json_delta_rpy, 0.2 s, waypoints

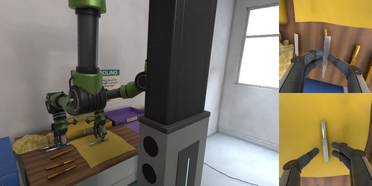R 399 12 875, 0 0 -100, 100 0 0, 30, tips 0 -24 145, 12 23 147, -12 23 147. L 397 234 897, 17 1 -99, -99 0 -17, 7, tips 0 13 144, 12 -12 146, -12 -12 146. Base. Camera -428 457 1344, 73 -66 -21, -66 -75 4

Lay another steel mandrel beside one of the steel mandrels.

{"right": {"position": {"x": 0.0, "y": -0.1, "z": 5.2}, "thumb": {"thumb_x": 0.0, "thumb_y": -0.1, "thumb_z": 0.0}, "index": {"index_x": 0.0, "index_y": 0.1, "index_z": 0.2}, "middle": {"middle_x": 0.0, "middle_y": 0.2, "middle_z": 0.2}}, "left": {"position": {"x": 0.0, "y": 0.0, "z": 0.5}, "grip": 0.00, "thumb": {"thumb_x": 0.0, "thumb_y": -19.3, "thumb_z": -9.2}, "index": {"index_x": 0.0, "index_y": 19.6, "index_z": -9.7}, "middle": {"middle_x": 0.0, "middle_y": 19.6, "middle_z": -9.7}}, "base": {"forward": 0.2, "left": 0.1, "turn_left": 0.0}}
